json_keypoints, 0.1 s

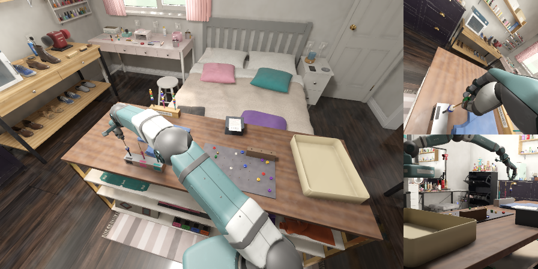R 656 477 1037, 0 0 -100, 81 59 0, 5, tips 15 34 124, 24 54 125, 6 54 126. Base. Head -8 47. Camera -7 162 1677, 69 -10 -72, -14 -99 0
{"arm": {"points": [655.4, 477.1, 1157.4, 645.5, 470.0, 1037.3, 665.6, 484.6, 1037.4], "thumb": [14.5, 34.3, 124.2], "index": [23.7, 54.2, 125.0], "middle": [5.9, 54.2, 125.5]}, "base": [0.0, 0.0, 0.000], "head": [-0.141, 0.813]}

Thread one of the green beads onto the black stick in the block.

{"arm": {"points": [653.6, 476.7, 1152.6, 646.5, 471.3, 1032.5, 662.7, 483.1, 1032.7], "thumb": [14.4, 47.4, 120.3], "index": [22.7, 49.4, 123.1], "middle": [5.8, 47.2, 122.3]}, "base": [0.1, 0.0, 0.000]}
